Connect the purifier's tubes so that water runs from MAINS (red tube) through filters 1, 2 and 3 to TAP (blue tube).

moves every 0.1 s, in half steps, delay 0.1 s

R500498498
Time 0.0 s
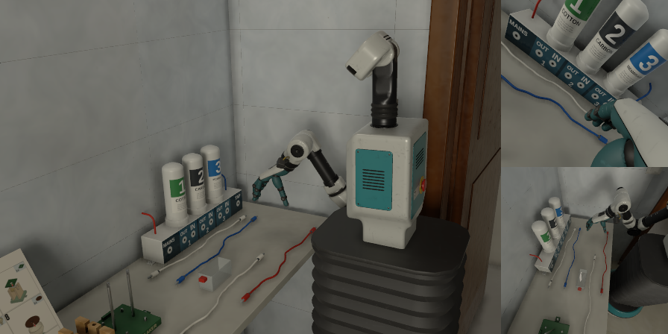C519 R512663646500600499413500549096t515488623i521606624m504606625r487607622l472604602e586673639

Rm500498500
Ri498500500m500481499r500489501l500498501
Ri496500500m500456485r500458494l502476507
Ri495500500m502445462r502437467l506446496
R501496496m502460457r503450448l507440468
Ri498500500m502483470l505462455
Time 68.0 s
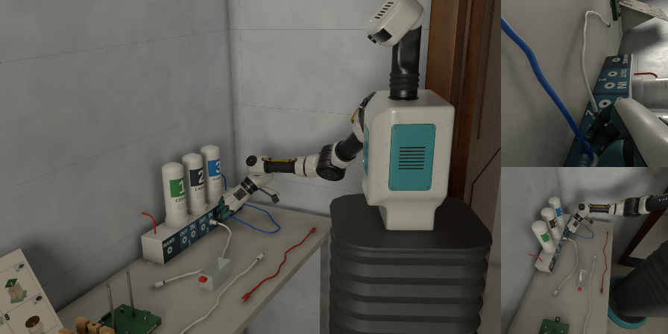C519 R469695683445578532450500413003t518534606i518559608m506545563r490543556l478542551e564630642

Rt501514493i503485490
hold
R500496498t501511494i502487491
R497496497t500507497i500490494
R494496499
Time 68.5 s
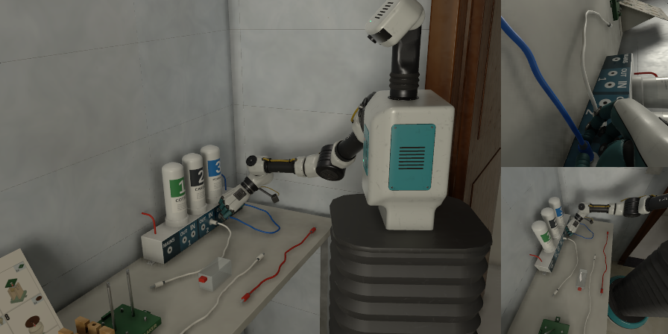C519 R469696683446578531450500414003t518534606i519559608m506545563r490543556l478542551e563630642

R493494504t501510496i502488493
R491494506t501512495i503487492
R489494507t501514493i503485490
R491492504t501516492i503483489
Rt501517491i501482487
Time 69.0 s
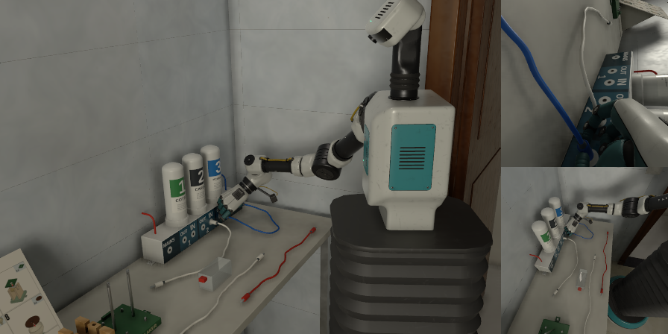C519 R467696684446578531450500414003t519535605i521559607m506545563r490543556l478542551e560629642

R496492501
hold
hold
R499494502t501510496i502489494
R500494500t500501500i500499500
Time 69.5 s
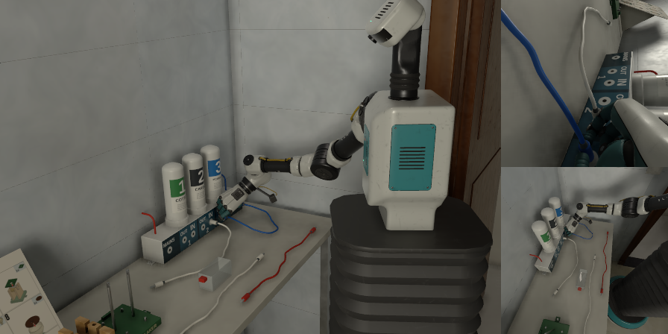C519 R467696684446578531450500413003t519535606i519559607m506545563r490543556l478542551e559629641

R502494500t500498500i500502500
Rt499496502i499503500
R501496498t500496501
R505496495t500498500i500501500
R522496487502500501500t500500499
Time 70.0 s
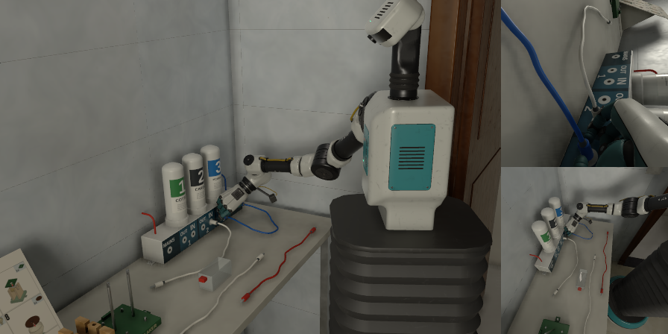C519 R467696685445578532450500414008t519531607i518562608m506545563r490543556l478542551e560629642

R534498480i500501500m500500501r500500501l500500501
R532498480500498502500t499500500m500499505r500498504l500498504
Rm500499507l500499503
Rt499499500m500499507l500500503
R501498496500500500500m500500506r500498503l500500503
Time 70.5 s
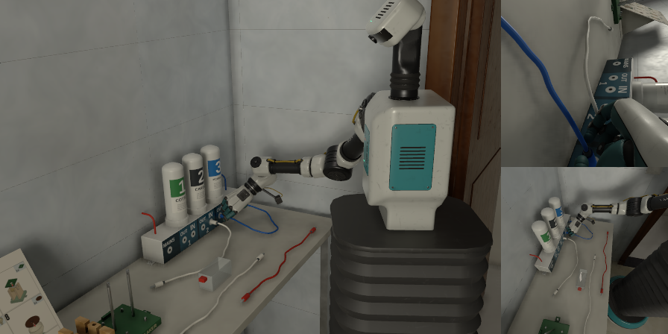C519 R472695682444577532450500413008t518531606i518563608m506544568r490541559l478541554e569631643

Rr500498503l500500503
Rm500500503r500498503
Rr500500502l500500502
Rt500505500i500495500r500501504l501498503
hold
R500494498i500495500l501499501
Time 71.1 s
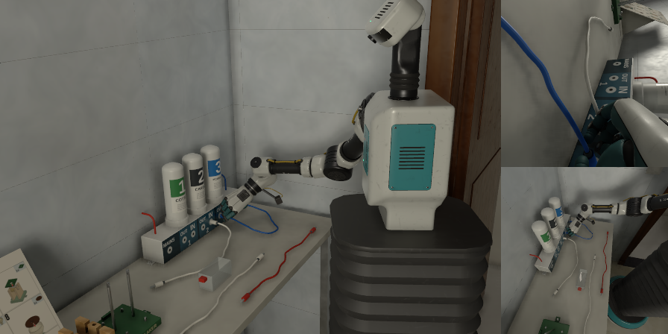C519 R472696682444577532450500413005t518532606i518561608m507543574r490539565l478539559e569631643

Ri500497500
hold
Rt499497500i500499500
Rt500503498i501494497m500500499r500501499l500500499
Rt500502500i500499500m499500500r500501500l500501500
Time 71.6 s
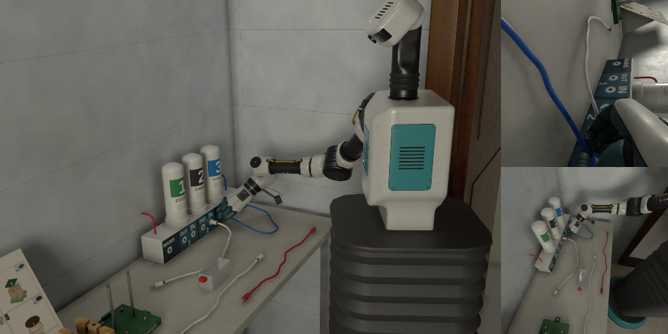C519 R471696682444577532450500413002t518534606i518558608m507543574r490540566l479539560e569631643

Rt501505498i501494497m500500499r500500499l500500499
Rt501509496i502491495m500500497r500500497l500500497
Rt500505498i501494497
Rt500503499i501495498m500500497r500500497l501500497
Rm500500497r500500497l501501498
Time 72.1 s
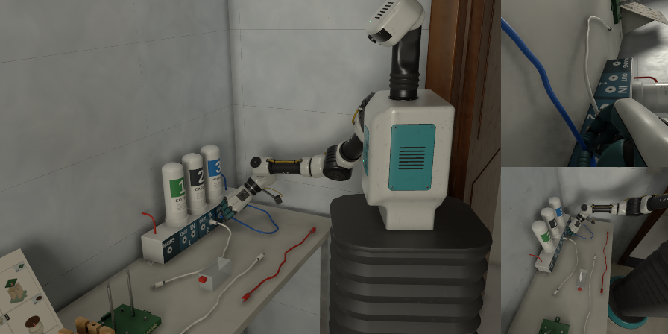C519 R472696682444577532450500413000t518537606i519556608m506543570r491540563l479539556e569631643

R500496498t500502499m500500497l501501498
Ri500496498m500500497r499500497l500500498
R498496499t500501500i500497499m500501498r499501498l499501499
R496496501
R493494504m500500501r500501500l500500501
R489492505r500501501
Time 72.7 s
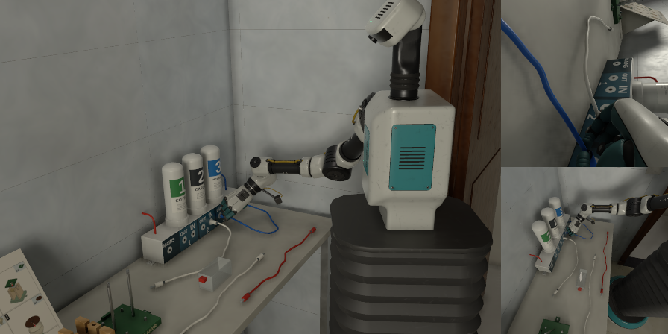C519 R471696682444577532450500413000t518536606i519556608m506544566r490541559l478541554e568631643

R485490508m500500502
R483488508t499501500i500498499m500500502r500500502l501499501
R480486511m500500502l501499502
R478486513t499503499i500496499l501500501
R476484514t500505498i501494498m500500498r500500499l500501499
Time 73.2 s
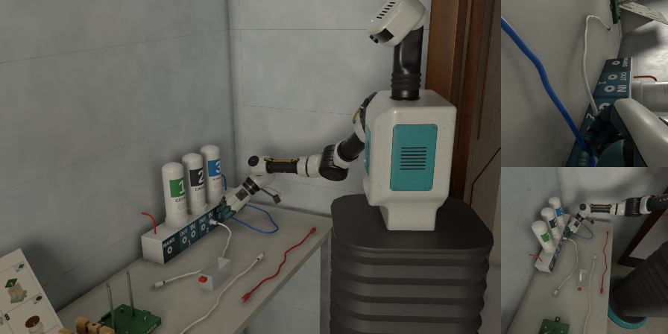C519 R470695682445577531451499413000t519536606i519556607m507544569r490541561l479539556e565630643

R477486516t499508497i501492497m500500497r500500497l500501498
R478488513t499509496i501491496m500500497l500501498
R480488513m500500497r500501497l500501498
Rt499509496m500500497l500501498
Rt499510495i502490496r500501498l500501498
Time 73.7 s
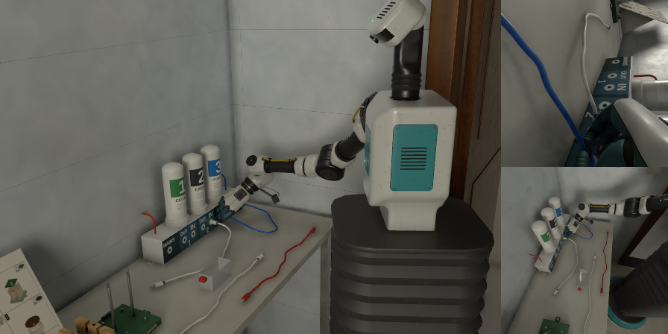C519 R469695683445577531451499413000t520536606i519556606m507544565r490542558l478541553e562630642

Rt499511495i502489496m500501498r500501498
hold
R484486512
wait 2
R490490509
R495494505
R500496502t499509495i501490496
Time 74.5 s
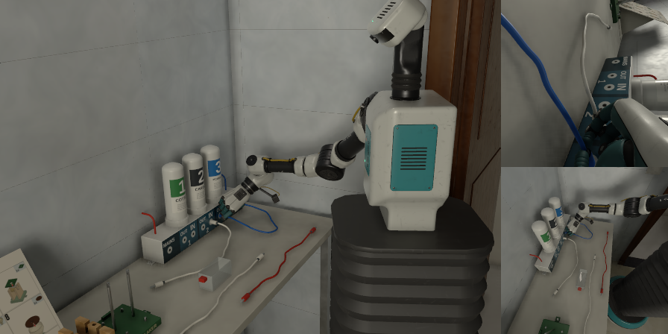C519 R469695683445577531451500413000t520536606i519556607m507545563r490543556l478542551e563630642

R504498499t499508496i501491496
R506498499t499507496i501492496
R507498496t499506497i501493497
Rt499505498i501494498
Rt500504498
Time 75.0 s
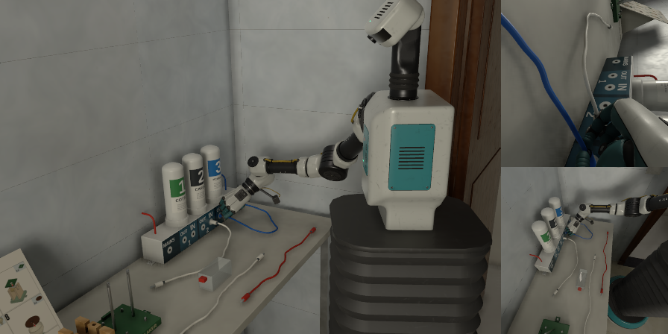C519 R470696683444577532450500413000t518536606i519556608m507545563r490543556l478542551e566631643

Rt500503499i501496498m500500501
Rt500502499m500500502r500500501l501499501
Rm500499503r500499503l501499502
Rt500501499i500498498m500499503l501499502
R501496498t500498500i499502499m500499505r500499504l501498503
R501494498t500495501i499506500m500498505r500499504l501498503
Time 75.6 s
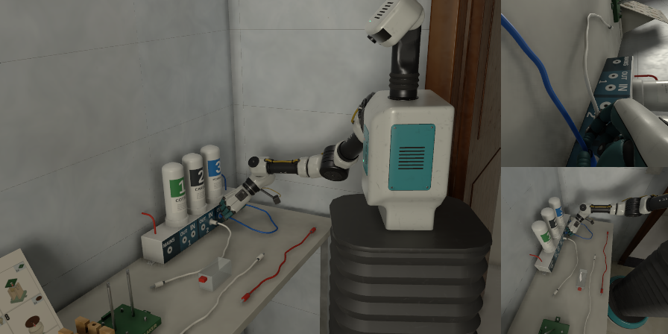C519 R470696682444577532450500413000t517536606i519556608m507544566r490542559l479541553e566631643

Rt500493502i499507500m500498505l500499505
R501488498t500495500i499506500l500500504
R503478497m500500502r500500502
R507464496m500502503
R513452493r500500502l500500501
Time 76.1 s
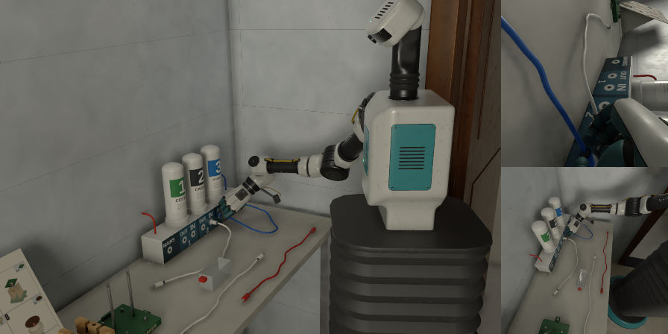C519 R470694683444577532450500413008t517530607i518564608m507542572r490541563l479539559e567630643

R516446488r500500502
R518448488
R516460488
R508478492
hold
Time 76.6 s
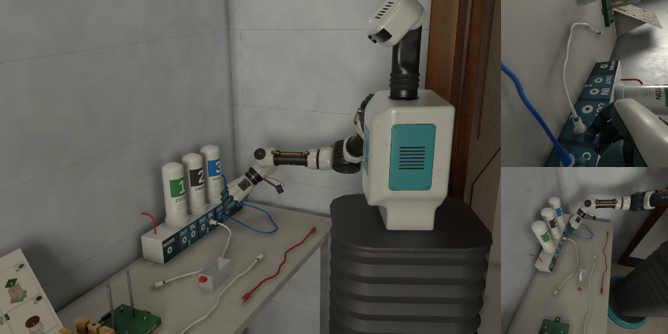C519 R473684681444577532450500413009t517530606i517564608m507544574r490541566l479539560e577627649

hold
hold
R495496481500496500500t500499500i500501500
R489494460502492501500
R480494433502486501500t500499500
